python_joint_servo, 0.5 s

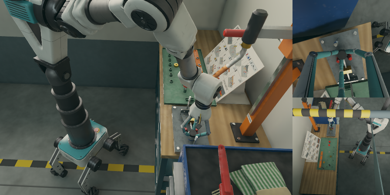R joints 32 122 -91 115 100 -29 -85, 99 -696 845, 3 -1 -100, 31 95 0, 28, tips 0 -17 199, 18 12 199, -19 12 199. Torso joints 399. Base. Camera -433 -735 1583, 61 33 -72, 49 -87 2
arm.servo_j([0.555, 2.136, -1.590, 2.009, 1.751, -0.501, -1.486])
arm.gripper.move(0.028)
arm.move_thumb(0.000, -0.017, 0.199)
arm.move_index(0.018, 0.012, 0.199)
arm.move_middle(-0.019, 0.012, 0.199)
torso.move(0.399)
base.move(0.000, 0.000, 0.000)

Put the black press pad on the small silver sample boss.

arm.servo_j([0.556, 2.145, -1.585, 2.016, 1.754, -0.507, -1.488])
arm.gripper.move(0.031)
arm.move_thumb(0.000, -0.020, 0.199)
arm.move_index(0.020, 0.013, 0.199)
arm.move_middle(-0.021, 0.013, 0.199)
